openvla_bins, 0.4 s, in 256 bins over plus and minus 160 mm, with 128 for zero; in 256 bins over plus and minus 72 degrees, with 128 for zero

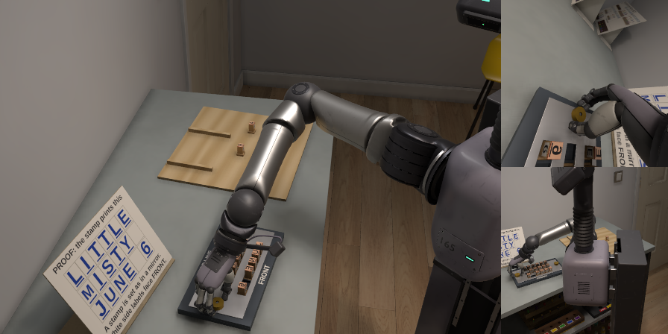R -65 265 1140, 0 80 60, -67 45 -60, 29, tips 12 18 104, 20 60 106, 5 60 106, -8 34 55. Base. Camera 935, 0 -80 -61

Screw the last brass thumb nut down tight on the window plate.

127 128 128 128 128 128 13 130 148 122 127 116 125 128 117 124 128 128 126 128 128 128
